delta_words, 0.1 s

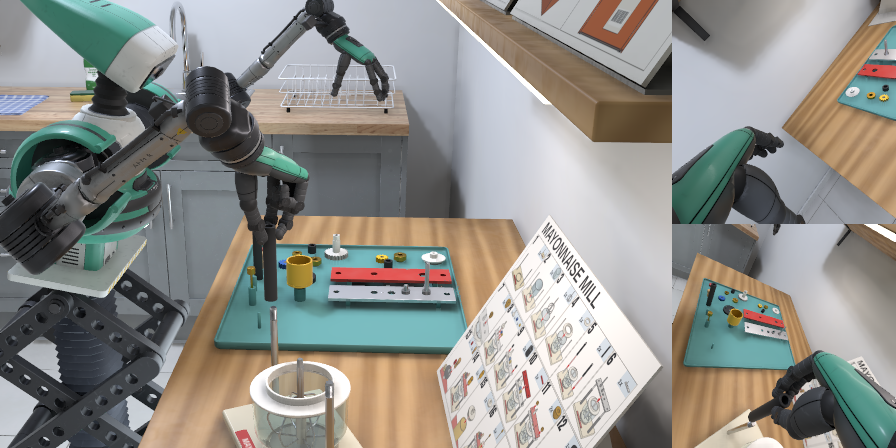R -89 363 956, 1 100 3, 60 -3 80, 8, tips 15 35 124, 24 57 126, 6 59 125, -10 43 56, -22 42 51. L 52 348 1833, 0 100 1, -92 -1 39, 96, tips 15 12 123, 21 -106 124, 4 -106 125, -13 -107 122, -28 -104 102. Base. Camera 640, 0 35 94, 100 0 0

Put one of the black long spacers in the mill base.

R right 4 near 13 tipnear 1 cw 1 close 8t502514495i498491497m500493497r500499500l500500500 L right 1 up 1 tipaway 0 B500500500
